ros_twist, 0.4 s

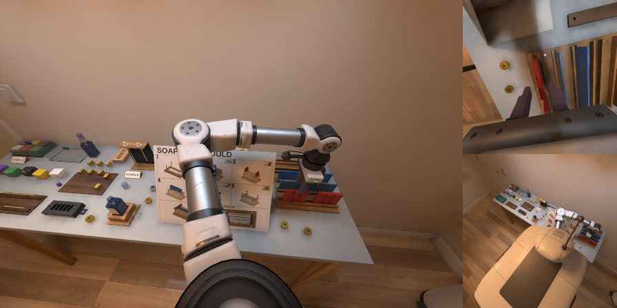R 636 -214 983, 0 1 -100, 100 1 0, 34. Base. Camera 252 8 1486, 73 7 -68, 10 -100 0

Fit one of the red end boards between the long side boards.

twist: {linear: {x: -0.001, y: 0.008, z: -0.064}, angular: {x: 0.00, y: 0.00, z: 0.00}}
gripper: {position: 0.034}
cmd_vel: {linear: {x: 0.000, y: 0.000}, angular: {z: 0.000}}
